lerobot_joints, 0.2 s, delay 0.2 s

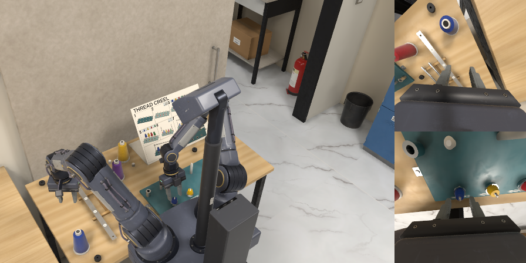R joints 9 47 33 128 -54 47 -106, 271 -94 71, -24 1 -97, -4 -100 0, 44. L joints 8 17 -7 107 -20 51 -38, 416 329 191, 3 -2 -100, 58 81 0, 44. Torso joints 574. Base. Camera -657 625 1436, 57 -51 -64, -62 -78 7
{"right_j1.pos": 9.0, "right_j2.pos": 47.1, "right_j3.pos": 32.9, "right_j4.pos": 128.5, "right_j5.pos": -54.1, "right_j6.pos": 47.3, "right_j7.pos": -105.7, "right_grip.pos": 40, "left_j1.pos": 7.8, "left_j2.pos": 17.3, "left_j3.pos": -7.3, "left_j4.pos": 106.9, "left_j5.pos": -20.3, "left_j6.pos": 51.1, "left_j7.pos": -38.5, "left_grip.pos": 40, "t1.pos": 574.3, "forward.pos": 0.0, "left.pos": 0.0, "turn_left.pos": 0.0}

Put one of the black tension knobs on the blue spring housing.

{"right_j1.pos": 15.3, "right_j2.pos": 32.5, "right_j3.pos": 36.4, "right_j4.pos": 130.9, "right_j5.pos": -41.6, "right_j6.pos": 46.4, "right_j7.pos": -96.8, "right_grip.pos": 40, "left_j1.pos": 7.7, "left_j2.pos": 29.0, "left_j3.pos": -7.6, "left_j4.pos": 90.7, "left_j5.pos": -14.2, "left_j6.pos": 48.8, "left_j7.pos": -28.6, "left_grip.pos": 50, "t1.pos": 574.2, "forward.pos": 0.0, "left.pos": 0.0, "turn_left.pos": 0.0}
